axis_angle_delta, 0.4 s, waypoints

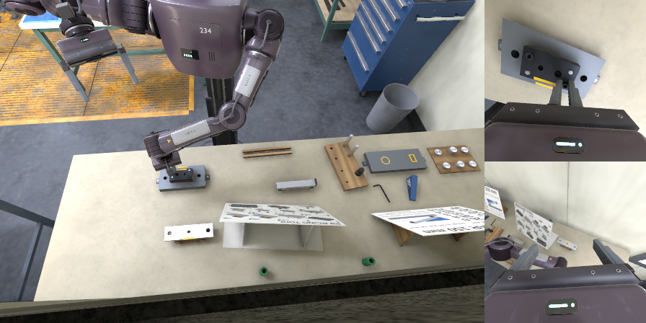R 451 -128 1477, 57 49 -65, 69 -72 6, 110. L 401 -124 920, 0 0 -100, 50 -87 0, 12. Base. Camera 836 254 1922, -47 -6 -88, -16 99 2

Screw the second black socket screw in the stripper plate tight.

right position: 0.0 0.0 0.0; rotation: -0.70 -0.71 0.08 0.1
left position: -0.1 0.0 0.0; rotation: 0.00 0.00 -1.00 47.1; gripper: 0.0
base: 0.0 0.0 0.0
